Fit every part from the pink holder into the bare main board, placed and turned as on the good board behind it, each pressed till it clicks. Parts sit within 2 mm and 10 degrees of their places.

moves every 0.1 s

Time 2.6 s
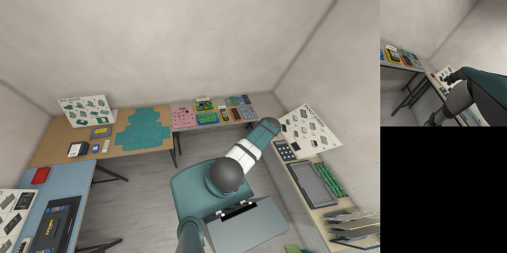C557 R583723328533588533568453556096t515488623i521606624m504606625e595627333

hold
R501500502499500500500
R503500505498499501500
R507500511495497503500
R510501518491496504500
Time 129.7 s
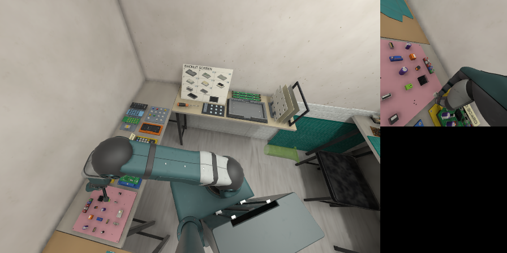C557 R376699278498599513401500485000t515537624i516556626m507544568e456575279

B446504437
B450504443
R499500500 B455503448
B461503457
R500500500 B468502464
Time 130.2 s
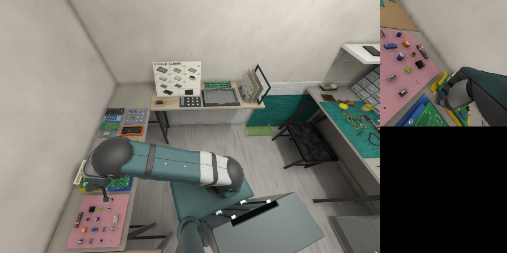C557 R376699278498599513401500485000t515537624i516556626m507544568e456575279

B474502473
R500500500 B480501481
B487501488
R500500499 B494501496
hold
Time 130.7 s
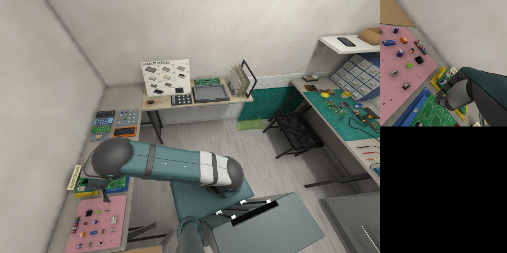C557 R376699278498599513401500485000t515537624i516556626m507544568e456575279

hold
hold
R498500505500501500500 B500500500
R496500512500502500500
R492501521500504500500
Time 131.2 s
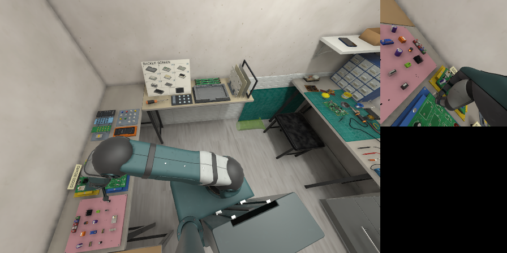C557 R376700280498599513401500486000t515537624i516556626m507544568e456576280

R490502527500505500500
R491507526500505500500
R494512520500504500500
R497517511
R499518504
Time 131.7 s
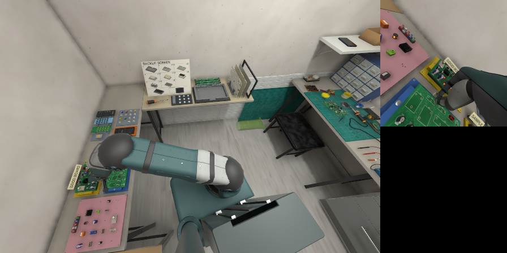C557 R372705291500599512400501493000t515537624i516556626m507544568e454582285

R500515502
R500511501
hold
R501502500
R501500500
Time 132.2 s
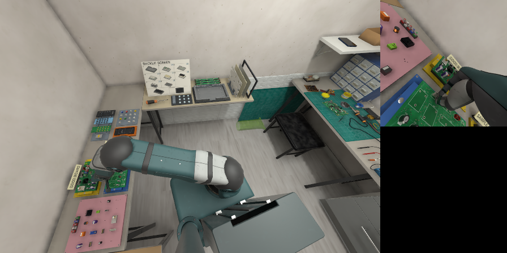C557 R372710291500599513400500493000t515537624i516556626m507544568e452586285

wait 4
R500499499
hold
hold
R500500500
hold
R500501501
R500502501
